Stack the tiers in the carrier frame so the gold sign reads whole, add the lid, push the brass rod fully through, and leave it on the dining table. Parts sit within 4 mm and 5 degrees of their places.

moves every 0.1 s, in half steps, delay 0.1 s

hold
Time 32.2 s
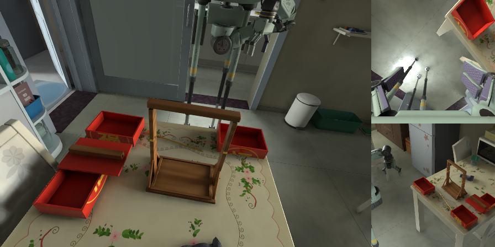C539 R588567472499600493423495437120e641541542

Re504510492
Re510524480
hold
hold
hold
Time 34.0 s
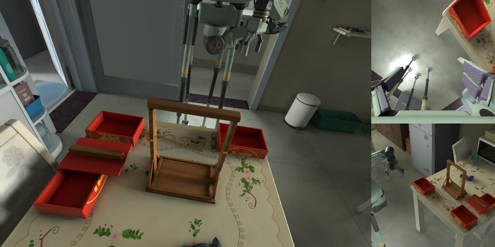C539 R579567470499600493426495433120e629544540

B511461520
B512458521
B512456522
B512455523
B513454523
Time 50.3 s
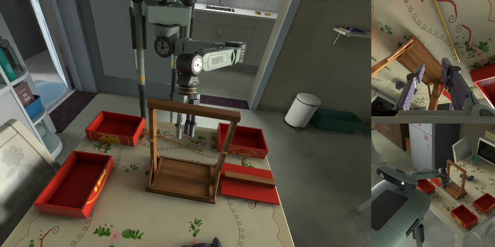C539 R505617380501594467576521562040e562568470

R383500514498528494500e464486443
R384500508498528496500e456490437
R388502492498528494500e448492430
R387502476498532494500e434492422
R398502451498532492500e426492422
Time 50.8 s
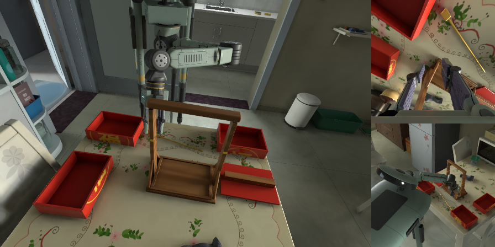C539 R476617382497594466590518541040e552565454

R410504429496532490500
R429504412496530490500
R443506400496528490500
R453506394496526490500e424510448
R457506393496526490500e418504451
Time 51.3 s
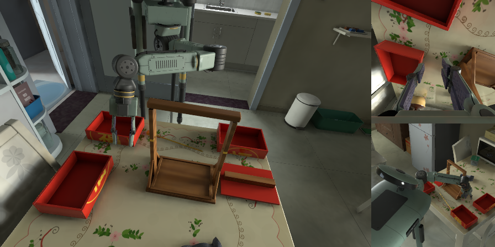C539 R454618363496594465598510514040e531565435

R459506393496526490500e413506455
R461504397496524492500e411510459
R471504419496518494500
R482502441496512494500
R493502468496506496500
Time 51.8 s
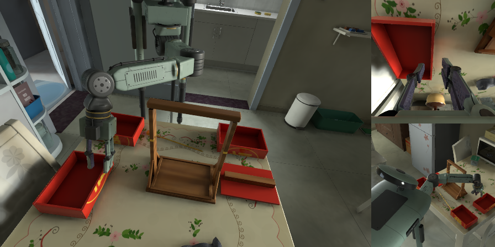C539 R443619338496594465600502493040e509567424

R499502484
hold
R502500498
hold
hold
hold
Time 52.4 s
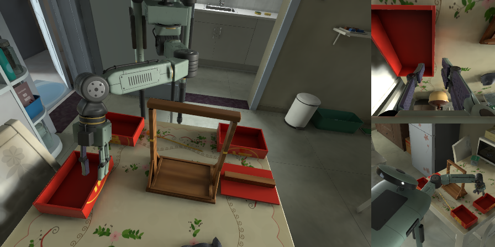C539 R442620334496593464600500490040e505568423

R500524500498502500491
R500550500498502500490
R500570498e504532498
R500572498500500500485e504530500
R500558500
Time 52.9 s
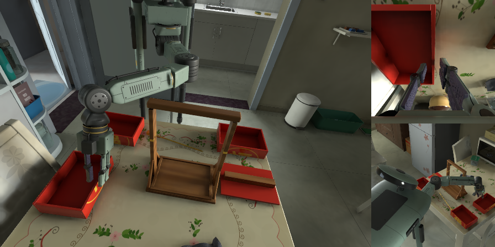C539 R442630334496593463599500490029e506572423

R500538502
R500520500
hold
hold
R500498502500500500482
hold
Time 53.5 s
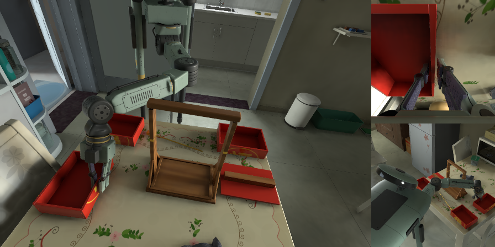C539 R442637334496593463599500490017e506576423

R500500500
hold
hold
hold
hold
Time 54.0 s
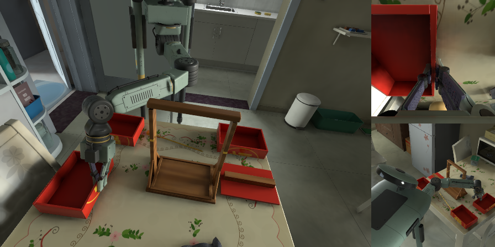C539 R442637334496593463599500490006e506576423

hold
hold
hold
R500476500
R500448502
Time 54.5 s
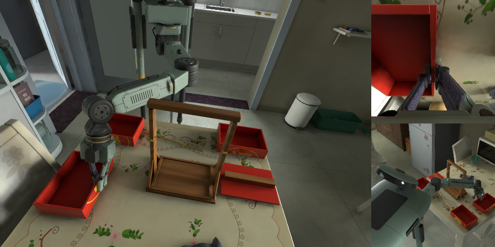C539 R442637334496593463599500490005e506576423

R502416512500496502500e510456506
R505408530502490502500e520446513
R510426560502482502500e535452517
R515456589504474502500e551464524
R519482607504470502500e555472526
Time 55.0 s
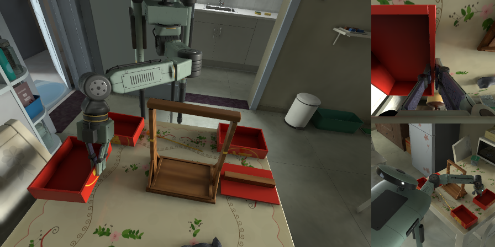C539 R443620340498593463600500496005e510566425

R521492609504468502500e553474528
R521496609504466500500e545478525
R520496613504466500500e541480525
R518498613504466500500e533480523
R518498613504466502500e535480525
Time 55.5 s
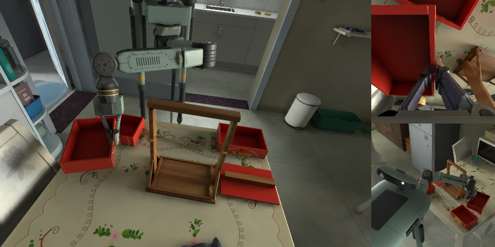C539 R448617367508593465597501524005e523560431

R518496611502466502500e527484521
R520496611500466500500e525482521
R522498611500466500500e521480521
R527498607500464500500e521480521
R539498593500464500500e525482525
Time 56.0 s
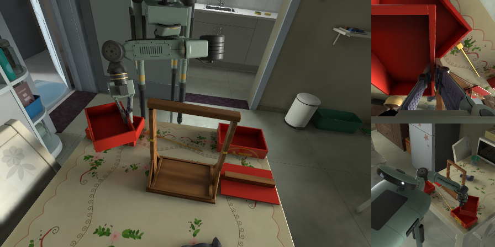C539 R453616396518593469586501551005e530554437

R552500578500462500500
R568502554500462502500
R583502533500460502500
R596504507500460502500
R604504487500462500500e562504562
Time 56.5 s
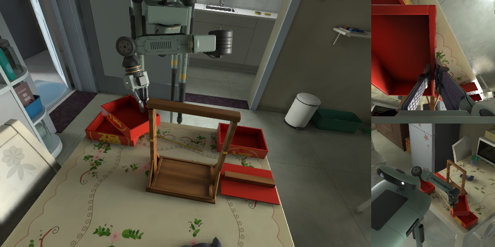C539 R468616413526593475565502576005e540552446

R611504474500464500500e558504564
R607504469500466500500e548506558
R607506469498468500500e542508555
R605506467498468498500e534506549
R603504469498468498500e529504543
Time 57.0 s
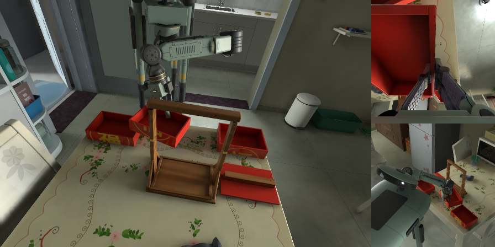C539 R495618408532594486538501592005e554554461

R597502471498470498500e521504535
R577502476496478498500e515502526
R553502484498486498500
R528500491498492498500
R510498496
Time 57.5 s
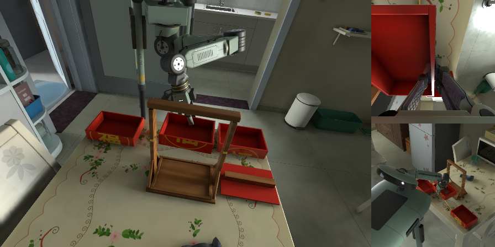C539 R517619401536593493516501599005e559555469

hold
hold
R500498500498500500500
hold
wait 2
R495506480
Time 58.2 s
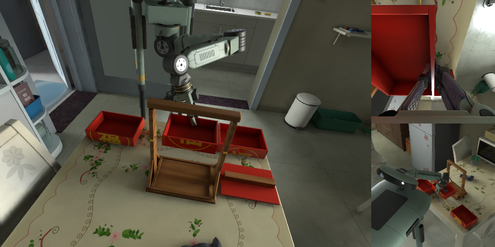C539 R518619401537593493515502599005e559555469

R491514458
R488520440
R488522434500500500500
R490520432e468510449
R490520432
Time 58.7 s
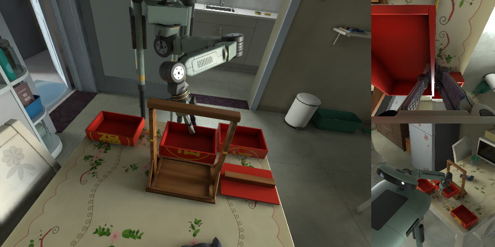C539 R516623390537593494515501599005e555559460

R490518432
R488518430
R490518432
R490518436
R493520454e473508471
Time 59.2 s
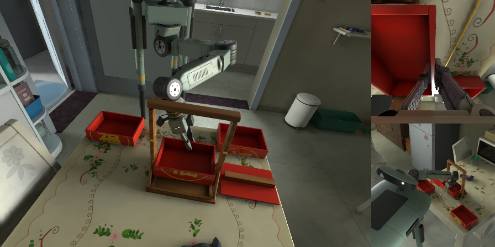C539 R514628372537593494514500599005e546563448

R497520472e485506483
R500518488
R500514496498500500500
R500508500
hold
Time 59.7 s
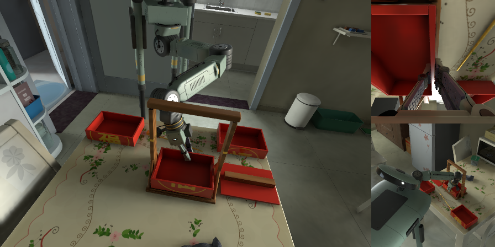C539 R513633365537593494515501599005e542566443

hold
R500500502500500500518
hold
R500500500
hold
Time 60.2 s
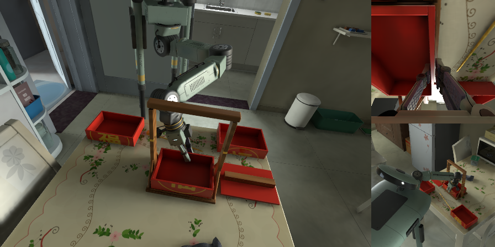C539 R513633366537593494514501599017e542566443

hold
hold
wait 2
R500476502
R500452504
R501430518
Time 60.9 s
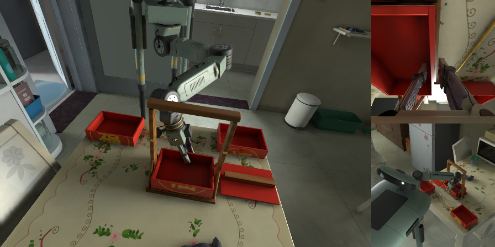C539 R513632365537593494514501599024e542566443

R503428536e517456529
R492442562498500504500e533460545
R475466579494502510506e542478553
R448486576487502516500e542496551
R422494564483504521510e531506537
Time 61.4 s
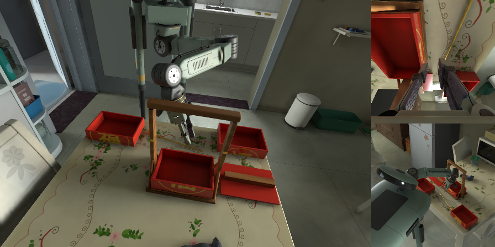C539 R511617377534594491515504599024e548557452

R404498555483504527500
R402498553485504528500
R404500551489502528500
R402502551495502528504e504522498
R402504551501504526500
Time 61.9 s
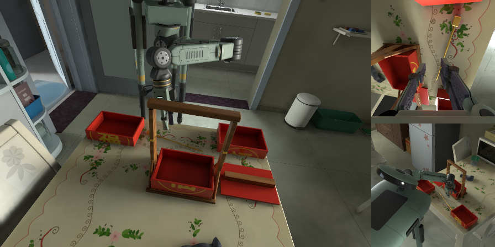C539 R489616392514596477515521597034e554561459

R400506553505504526500
R402508555511502526500
R402508555515502525500e479526467
R402508555519502525500e477528465
R402508555521504525500e473530463
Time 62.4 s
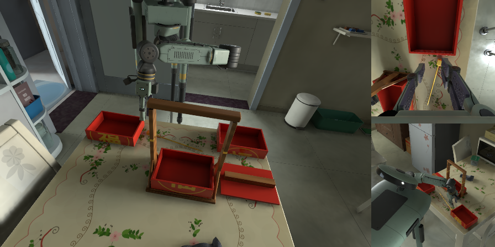C539 R464617405492598482513519597038e551568453

R408510551523504525500
R414510549523504523500
R431510540519502517500
R453506527514502512500
R476502513
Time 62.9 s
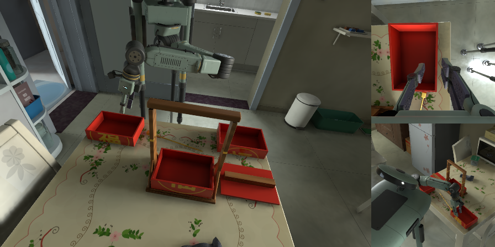C539 R442620418473596500513503599038e544576444

R490500506504500504500
hold
hold
hold
hold
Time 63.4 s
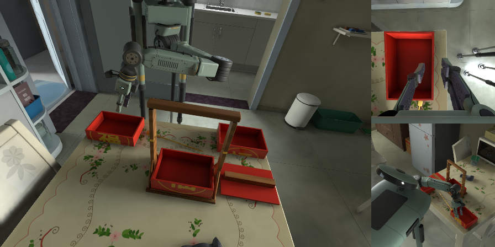C539 R439620420470595504513500599038e542578443

hold
R500526500500500500493
R500552498500502500492
R500568498e504526504
R502568498500500500484e504528506
R502554500
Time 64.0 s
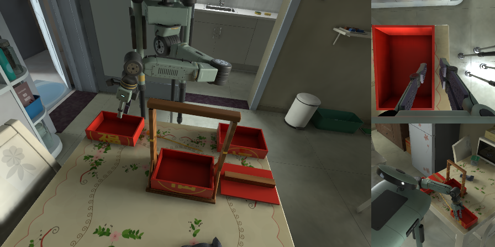C539 R439631420470595504514500599029e543582443

R500538500
R500522502
hold
hold
R500498500500500500482
hold
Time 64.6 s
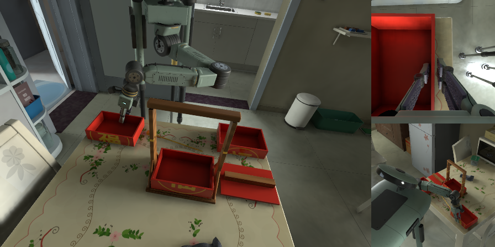C539 R439637420470595504514500599018e543586444

hold
hold
hold
hold
hold
